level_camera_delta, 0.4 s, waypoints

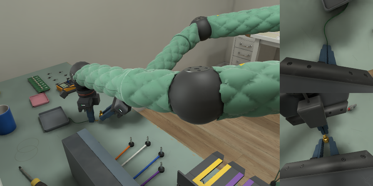R -176 555 748, -78 62 5, 7 -1 100, 18. L -228 570 750, 0 100 0, 6 0 100, 2. Camera 582, -3 52 85, 100 5 0

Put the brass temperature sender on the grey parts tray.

R500499500500500500482 L499499500500500500512
